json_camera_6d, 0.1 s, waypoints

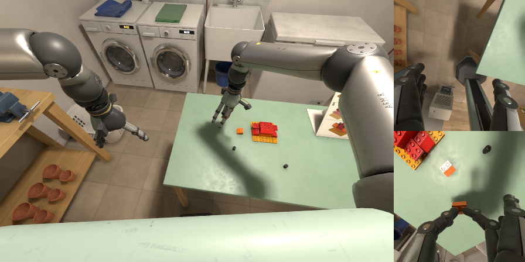R 155 -88 777, -1 55 83, -69 60 -40, 7, tips 0 -11 145, 23 87 141, 0 14 147, -23 85 142. L -258 26 546, 0 56 83, 100 -4 2, 126, tips 0 76 145, 23 -74 147, 0 -74 147, -23 -74 147. Base. Camera 1527, 0 -56 -83
{"right": {"position": [0.155, -0.088, 0.777], "rotation": [0.724, 0.578, -0.377, -0.690, 0.601, -0.404], "gripper": 0.007, "thumb": [0.000, -0.011, 0.145], "index": [0.023, 0.087, 0.141], "middle": [0.000, 0.014, 0.147], "ring": [-0.023, 0.085, 0.142]}, "left": {"position": [-0.258, 0.026, 0.546], "rotation": [-0.044, -0.828, 0.560, 0.999, -0.036, 0.024], "gripper": 0.126, "thumb": [0.000, 0.076, 0.145], "index": [0.023, -0.074, 0.147], "middle": [0.000, -0.074, 0.147], "ring": [-0.023, -0.074, 0.147]}, "base": [0.000, 0.000, 0.000]}

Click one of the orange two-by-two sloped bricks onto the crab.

{"right": {"position": [0.210, -0.088, 0.769], "rotation": [0.498, 0.722, -0.480, -0.867, 0.412, -0.280], "gripper": 0.000, "thumb": [0.000, -0.002, 0.141], "index": [0.023, 0.083, 0.143], "middle": [0.000, 0.000, 0.141], "ring": [-0.023, 0.082, 0.143]}, "left": {"position": [-0.258, 0.026, 0.546], "rotation": [-0.044, -0.828, 0.558, 0.999, -0.036, 0.025], "gripper": 0.126, "thumb": [0.000, 0.076, 0.145], "index": [0.023, -0.074, 0.147], "middle": [0.000, -0.074, 0.147], "ring": [-0.023, -0.074, 0.147]}, "base": [0.000, 0.000, 0.000]}
